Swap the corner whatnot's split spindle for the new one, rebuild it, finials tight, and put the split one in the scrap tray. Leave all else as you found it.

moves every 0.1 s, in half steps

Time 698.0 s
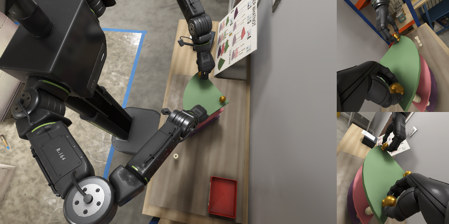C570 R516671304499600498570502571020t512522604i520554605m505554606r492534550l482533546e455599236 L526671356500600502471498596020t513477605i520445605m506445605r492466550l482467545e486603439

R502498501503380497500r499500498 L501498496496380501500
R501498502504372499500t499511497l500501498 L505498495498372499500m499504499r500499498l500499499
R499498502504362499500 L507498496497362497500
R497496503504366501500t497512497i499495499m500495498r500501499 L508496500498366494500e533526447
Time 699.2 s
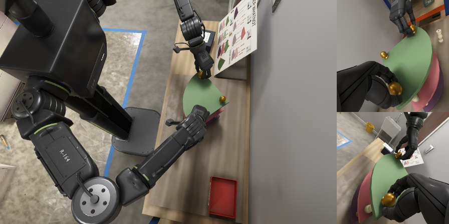C570 R516671304500600497548502588027t514518604i520558605m505556605r492533549l482534543e456604236 L525671357499600502446498584027t511480605i520441605m504440605r492466548l481466544e485601440

R490496501506616498500t499494500i499509500m500512500r500500502l501500503e481488483 L504494501497616497500t501507500i500492500m501492500r500500502l500500502e509540493
R493496504504624499500t499496500i499508499m500509500r500501504 L502494499496624499500i500491500m501494500r500499504l500500503
R497496503503636497500t499503500i500500501m500500501r500500503l500499505 L498496499496636501500t501499500i500501500m501502500r500500504
R505494503503646495500i500496500m500496500 L497498497494646502500t501497500
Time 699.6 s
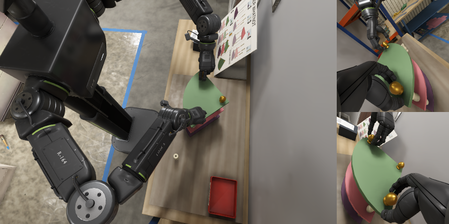C570 R515671304498600498588503547039t513514604i519566605m505565605r492534552l482533547e454604234 L526670357500600503501497600039t512485605i520434605m505435605r492465552l481466547e487608437

R506494500502640493500t500505500i500497500m500497500r500500504l500500503e550530546 L497496497494640502500t501495500i500503500m500503500r500501504l501501503e543538409
R504494501500602494500t500505500i500494500m500494500l500500502e545510543 L495496497494602502500t501494500i500505500m500505500
R500496500499558496500t500504500e531494531 L496496499498558501500t500495500m500505500
Rt500504500m500495500 Lt500495500i500504500m500505500
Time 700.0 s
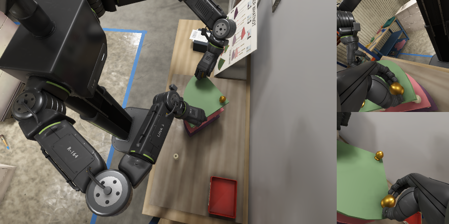C570 R516671304500600500599500487027t513519604i520559606m505559606r492534556l482533550e460607240 L526670356500600499559501580026t513479605i520440605m506441605r492466556l482467550e492613426

Rt500499500i500494500m500494500 Lt500495500i500504500m500505500
Ri500494500m500494500 Li500504500m500503500
Ri500494500m500494500 Lt500500499i500504500m500500499
R498500501500500500500t500501500i500498499m500499499 L498500501t500497499i499500500m500502499
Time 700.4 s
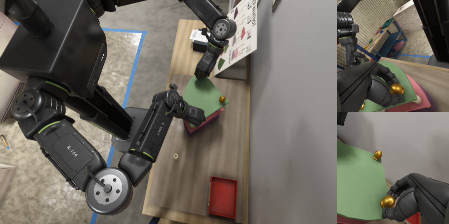C570 R516670304500600500599500483023t513519605i520554606m505553606r492534556l482533550e461606241 L526670356500600500562500578022t513478605i520444605m506443606r492466556l482467550e492613425

Rt500506499i500497498m500498498r500500499l500500499 Lt500493498i500502499m500505498r500500499
R496498501500472500500t501511498i499495498m500496498r500500498l501500498 L498500499500472500500t501488497i499504499m500507498r500500497l500500498
R499498502500426500500t501513497i499493498m500494498r500500497e470484469 L496500499500426500500t501490498e477488552
R501498502500386500500t501511497l501500498 L495498497500386500500l501500498
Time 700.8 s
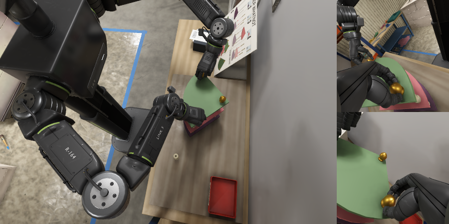C570 R516670304500600500600500496020t513521604i520554605m505553605r492534554l482533549e459606239 L526670356500600500551500586020t513477604i520444605m506444605r492466553l482467548e491612428

R501500504500364500500i499492498r500500498l501500498 L497498497499364498500m499505499r500500498l501500498
R501498504500364500500m500494498r500500498 L497498497499364498500t501488497m499506498r500500498
R503496503501372498500r500500498l500500498e495474497 L499498496498372499500t501486497i499504499r500500498l500500498e479442535
R505496503503382497500i499493498r500500498l500500498 L499498496496382501500t501486496i499505498r500500498l500500498
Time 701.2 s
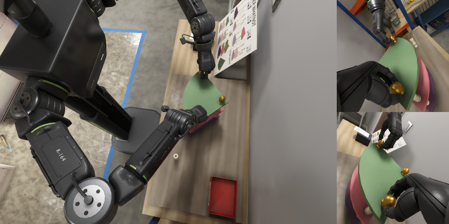C570 R516671304498600498577503564020t513521604i520554605m505552605r492534552l483533547e455600235 L526670356501600503480497598020t512477605i520444605m505445605r492466551l483467546e486605439

R505498503503384497500 L498498494496382501500r500500498e496478507
R499498504503378497500t501512497m500495498r500500498l500500498 L496498495496378501500r500500498l500500498
R498496507504368499500 L500498494497368497500
R495498505504358499500 L503496495497360497500e529530455
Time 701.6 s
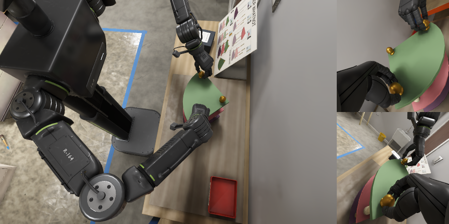C570 R517670305500600498512502599019t515520604i520553605m505550604r492533549l482533544e458607238 L526670356498600502419498558019t509476604i520444605m505444605r492467549l482467544e485604439

R495496505504376501500t498513497m500498499r500501498l500501499 L503496495496378495500t505488497r499499499l500499499
R495496504502418501500e539520549 L501496498498418494500
R496496501501484502500t499506499i500497500m500499500r500500499 L499498498499484496500t503493499i500502500m500503500
R495498497500554500500t501500500i500500501m500499500r500499501l500499501 L498498501502554499500t500499500i500499500m500499500r501501501l500501500
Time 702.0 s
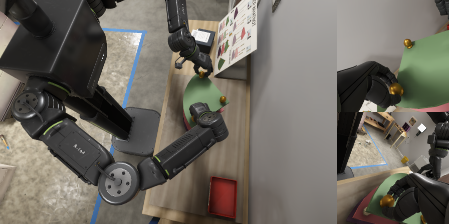C570 R517670305500600500474500596020t514520604i520554605m505550605r492534548l482534544e464612245 L526670356500600499403500523020t509477604i520444605m505445605r491466548l482466543e489606434

R493498496500604500500t500499500i500501500m500501500e450470439 L495500504501602502500t500501500e476482546
R492498494500628500500t500498500i499501499m500502500 L495500504501626502500t500501500i500498500m500498500
R492498494500630500500t501498500i500502499m500503500 L497500505500630500500t500501500i500497500m500498500
R493498496502624499500t501497500i500502500m500503500 L501498504498624499500t500503500i500497500m500498500
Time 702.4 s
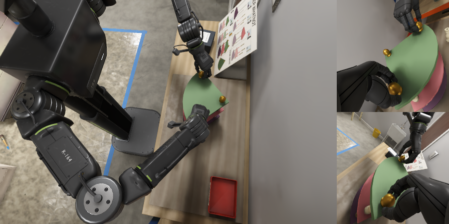C570 R516671304500600498539502592025t514518604i520557605m505554605r492533549l482532545e457606237 L525671356498600502438497578025t509478605i520441605m505441606r493467549l482467544e485603440

R489496499504616499500t500493500i500509500m500512500r500500503l500500501e479454483 L503496503495616497500t501508500i500491500m500493499r499500501l500500502
R490496503504618499500t499495500i499510499m500513499l500500502e486504487 L504494501495618497500t502508500m501493499r499500502
R493496504504628499500t498498500i499508499l501500503e499540496 L501494498496630499500i500495501r499499504l500499504
R501496502503642497500t498504500i500498500m500499500r500500502 L499496496496642499500t502498500i500504500m501503500r500500504l500500503
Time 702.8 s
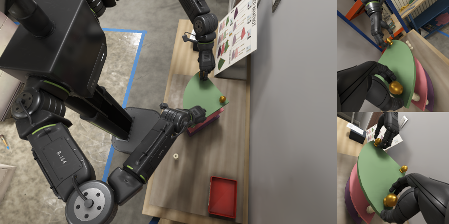C570 R515671304498600498582503557041t514513604i520566605m505566604r492533552l482532546e454603234 L526671357500600502490498599039t511486605i520433605m505434605r492467551l482467546e486606438

R504494501502648493500l500501503e542542538 L496496495494648502500r500500502e543544415
R504494501500626494500t499506500m500496501r499501503l500500503e551516548 L495496495494626502500t501493500i500504500r500500503l500500503
R502494501500584494500t500505500i500495500m500496500e543492542 L495496497496584501500i500504500m500505500
Rt500504500i500495500m500495500l500500501 Lt500495500i500504500m500505500
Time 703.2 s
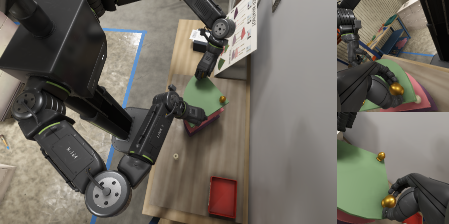C570 R516670304500600501599500487029t512520604i520560605m505561605r491534555l482532550e460607240 L526670356500600500559500581027t512480605i520440605m506440605r492466555l482467550e492611427

Rt500504500i500495500m500495500r500500501 Lt500496500i500505500
Rt500501500i500495500m500495500 Lt500496500i500504500m500505500
Rt500499500i500495500m500495500 Lt501500500i500504500m500505500
R498500499i500497500m500495500 Lt501500500i500504500m499500500
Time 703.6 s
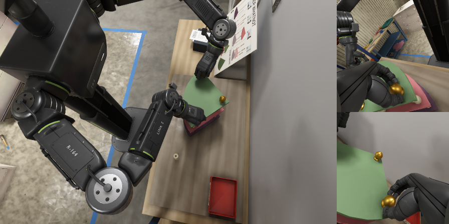C570 R516670304501600500599499484023t512520605i520555606m505556605r492534555l482533550e461606241 L526670356500600500562500578022t512479605i520444605m506444606r492466556l482467550e493611425

Rt500502500i500499500m500499500 Li500502500
R496500499500494500500t501507499i499497499m500498499r500500499l500500499 L498500501500492500500t500492499i500501500m500502499
R498500501500456500500t501512497i499495498m500496498r500500497l500500498 L498500501500454500500t501488497i499503499m500506498r500500498l501500498
R498500501498410501500t501512497i499494498m500495498l501500498e463482463 L498500499500410500500t500491498i499502499m500504499e472484562
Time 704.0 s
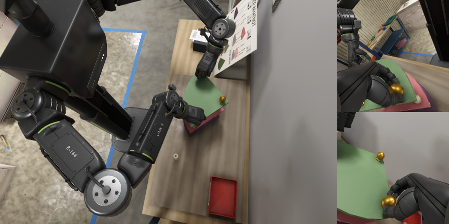C570 R516670304500600500600500495020t513522604i520555605m505555605r492534554l482533549e460606240 L526670356500600500552500585020t512477605i520444605m505444605r492466555l482467549e492611427

R500500500498374501500t501512497i499493498m500494498l501500498 L497498497502376499500t501491498i499504499m500505499r500500497
R498498501500360500500r500500498l501501498 L496498495500362500500t501490497i499505498m500505498l501500498
R501498502502366499500t500511497r500500498 L498498494498366501500t502489497m500506498r500500498
R502498501503378497500r500500498l500500498 L498498494496376499500t502487496i499506498r500500498l500500498
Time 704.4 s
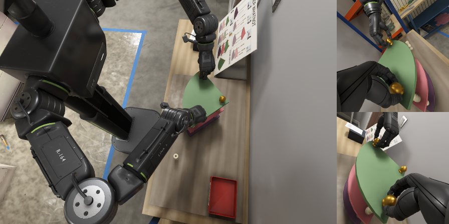C570 R515670305498600498578502563020t512523604i520555605m505555605r492534551l483534546e455600235 L526671356500600503482498598020t512477605i520445605m505445605r492466552l483467547e487605438

R504498501503386497500 L498496494496384499500r500500498l500500498
R502498501501384498500r500500498l500500498 L498496494496384499500r500500498
R501496502502378499500 L500498494496378499500r500500498l500500498
R499498502504368499500 L505496495498368499500
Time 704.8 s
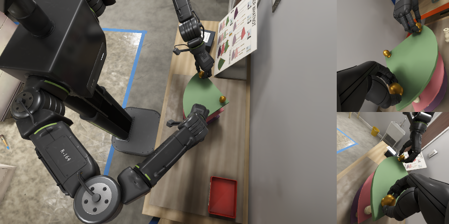C570 R516670305500600497533503594020t514522604i520554605m505554605r492533550l482533545e457605237 L526671356499600501433498574020t510477604i520445605m505445605r492467550l482467545e486600439

R497498503504362501500t498512497r500501498l500501499 L505496496497362497500m500506498r500499498l500499498e530528452
R497498503504388501500 L506496498499388496500
Rt498511498i499495499m500497499 L504496499499430496500
R498498501502470501500t499505499i500498499m500499499r500500501 L500496500
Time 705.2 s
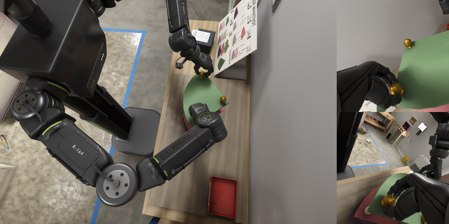C570 R516670305501600500470501595020t514521605i520554605m505554605r492534548l482534544e464612245 L527670356500600499402500519020t510478604i520445605m505445605r492466548l482466543e489604433

R496498501501492502500t501500500i500501500m500501500l500499501 L498494501t504486497r500499499l500499500
R496498499500534500500t500499500r500499501 L498494501
R496498499500580500500t500498500i500502500m500502500e462482455 L498492501
R495500495500620500500t499498500i500502500m500502500
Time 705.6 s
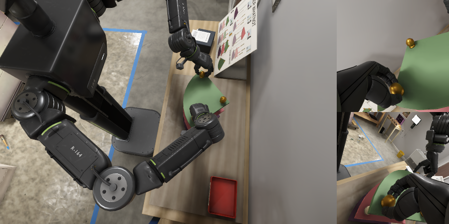C570 R516670305501600499491501600024t514519605i520556605m505555605r492533549l482533545e462611242 L527670356500600499401500517020t512477605i520445605m505445605r492465548l482465543e490604432

R495498495502638499500t500496500i500504500m500505500 Lt504486496r499499499
R493498498504636499500t499494500i500508500m500509500r500500502l500500501e461426463
R492496502504626499500t499495500m500509500r500501504l501500503e476432480
R490496507504616499500t499497500m500506500e487476489 Lt503488497
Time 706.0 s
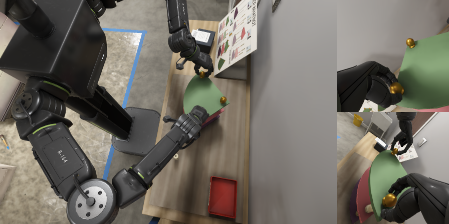C570 R516671303500600498553502584036t514514605i520563605m505563605r492533551l482533546e455601235 L527669356500600500401500516020t513476604i520444605m505445605r491464547l482465543e490604432

R491496507504622499500t499499500r500500503e494524493 L498496501
R497496503503636497500t499504500i500497500m500497500r500500503l500499503
R502494499503646495500t499506499i499499500m500499500
R504492501502644493500t500510499i499497500m500497500r499500500l500500501e550524546
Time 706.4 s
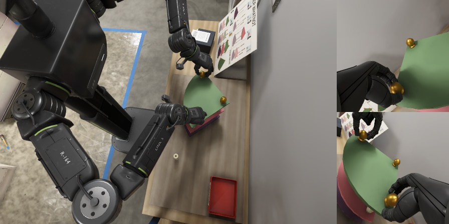C570 R515671304498600499595502530034t513516605i520563605m505564605r492534555l482532549e455606235 L527669356500600500401500516020t513477605i520444605m505445605r491464547l482465543e490604432

R504492501502606493500t500504500i500496500m500497500r500500501l500500501e549504549
R502494501501562496500t500503500m500496500e535490536 Lt501488497
R500498500499526498500t500502500i500496500m500496500r500500501
Rt500503500i500496500m500496500
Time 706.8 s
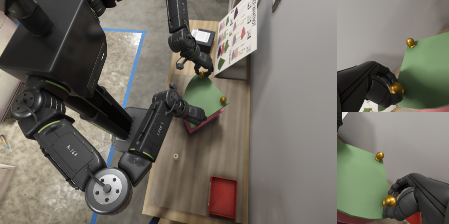C570 R516670304500600501599500484025t513522604i520559605m505560605r492534555l482532550e461606241 L527669356500600500401500516020t513477605i520444605m505445605r491464547l482465543e490604432

Ri500496500m500496500
Rt500503500i500496500m500496500
Rt500502500i500499500m500499500
Rt500506498i499498499m500498499r500500499l500501499
R496500499t501511497i499496498m500496498r500500497l501500498 L498498499
L498502499
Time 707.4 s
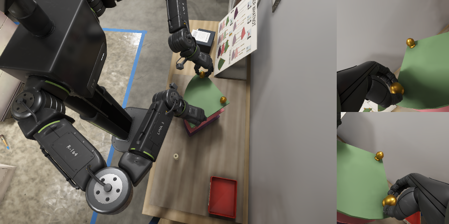C570 R516670304500600500599500484021t513524604i520556605m505558605r492534554l482533549e461606241 L527670356500600500401500516020t513477605i520444605m505445605r491464547l482465543e490604432

Rt501511497i499494499m500494498l501500498 Lt500494499i500503500m500503499
Rr500500498l501500498 Lt501500500i500499500m500500501
Rr500500498 L498502499t500501500m500499500
Rr500500498l500500498 Lt500501500i500498500m500498500
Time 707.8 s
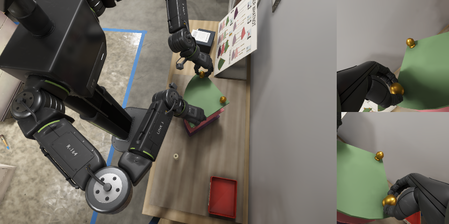C570 R516670305500600500599500484020t513524604i520556605m506557605r492534552l483533547e461606241 L527670356500600500401500516022t513479605i520443605m505444606r491464547l482465543e490604432

Lt500501500i500497500m500497500
Rr500500498l500500498 Lt500502500i500496500m500497500
Lt500507499i500494500m500494500r500500502l500500501
Li500496500r500501503l501502503
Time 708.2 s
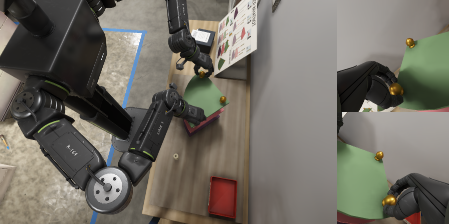C570 R516670305500600500599500484020t514524604i520556605m506557605r492533550l482533545e461606241 L527670356500600500401500516029t512481605i520439605m505441606r491464547l482465543e490604432

Rt500511497m499496499r500501498l500501499 Lt500504499r500502506l500502504
Ll500501502
L498498499500524500500t500501500i500498500m500498499r500500503l500500501
L496498501500568500500r500500502l500500501
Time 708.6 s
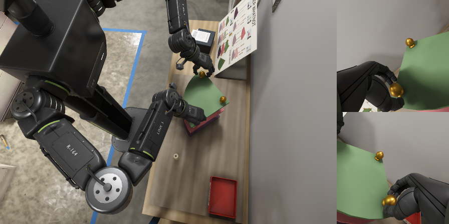C570 R516670305500600500599500484020t513524604i520556605m505557605r492534548l482534544e461606241 L527670356500600500402500518036t512485604i520437605m505437605r491466553l482467546e490604432

Rr500501499l500501499e502500499 L497498503500608500500m500498500r500500502e470478550
L497498503500626500500
L499496502498628499500r500500502l501500501
L500494500498622499500l501500501
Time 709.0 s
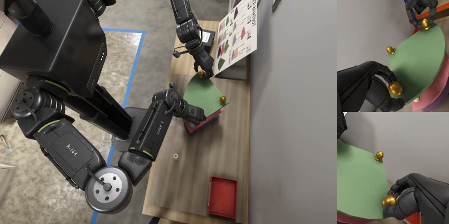C570 R515670305500600500599500484020t513524604i520556605m505557605r492535547l482535543e461606241 L526671356498600502430497572039t512486604i520435605m505435605r491466555l482467548e486600439

L506494498495616497500l501500501e502520499
L505494496497618497500l500500501
L501496498496628499500l500500501
L497496497496640501500t500496500i500504500m500504500l500500501
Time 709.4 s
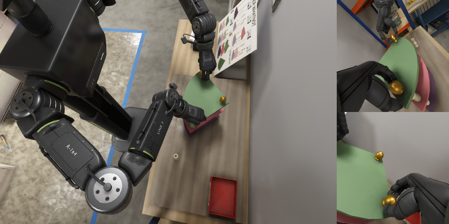C570 R516670305500600500599500484020t513524604i520556605m505557605r492535547l482535543e461605241 L527670357500600503488497599039t512487604i520435605m505435605r491466556l482467549e487605438

L495496495494648502500i500502500m500502500r500500499
Rt499511497r499501500 L494496493494630502500t500499500i500501500r500500499
L494496493496588501500t500496500i500504500m500505500r500501500
Lr500500501
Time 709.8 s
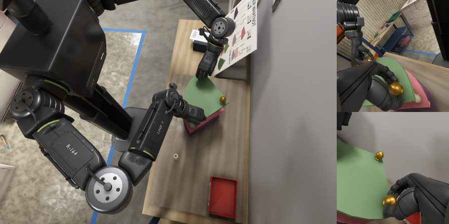C570 R516670305500600500599500484020t513524604i520556605m505557605r491536547l482535543e461605241 L527670356500600500556500583033t512484604i520438605m505438605r491466555l482467550e492612426

Li500504500m500505500
Lt500496500i500504500m500505500
L498500501i500504500m500505500
Lt500496500i500504500m500501500r500500499
